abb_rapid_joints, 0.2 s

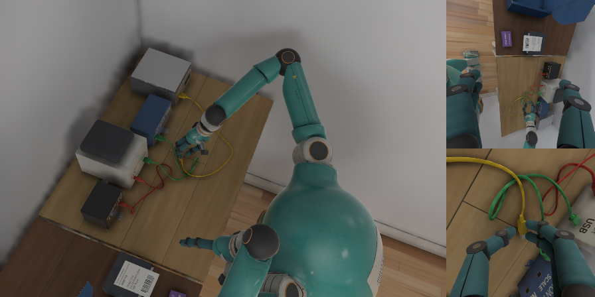R joints 128 87 -105 125 84 -49 30, 508 -198 855, 34 25 -91, 70 57 42, 15, tips 0 -17 146, 12 16 146, -12 15 146. L joints 161 90 -57 126 -44 115 84, 277 227 1185, 38 0 -92, 92 0 38, 126, tips 0 75 145, 12 -74 147, -12 -74 147. Torso joints 367. Base. Camera 253 540 2221, 8 -51 -86, -94 -33 11
T_ROB_R: MoveAbsJ [127.9,87.1,-104.8,125.5,83.7,-48.6,29.7], vmax, fine, tool0;
T_ROB_R: g_MoveTo 15.1;
T_ROB_R: Set_thumb [0.0,-16.7,145.6];
T_ROB_R: Set_index [11.5,15.7,146.3];
T_ROB_R: Set_middle [-11.5,15.3,146.3];
T_ROB_L: MoveAbsJ [161.1,90.3,-56.6,125.9,-44.4,115.0,83.7], vmax, fine, tool0;
T_ROB_L: g_MoveTo 126.1;
T_ROB_L: Set_thumb [0.0,75.1,145.4];
T_ROB_L: Set_index [11.5,-74.0,146.6];
T_ROB_L: Set_middle [-11.5,-74.0,146.6];
Set_torso [367.4];
Set_base [0.0,0.0,0.0];

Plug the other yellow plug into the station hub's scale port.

T_ROB_R: MoveAbsJ [126.7,86.5,-105.2,125.2,82.0,-47.5,30.5], vmax, fine, tool0;
T_ROB_R: g_MoveTo 15.2;
T_ROB_R: Set_thumb [0.0,-17.2,145.6];
T_ROB_R: Set_index [11.5,16.0,146.4];
T_ROB_R: Set_middle [-11.5,15.6,146.4];
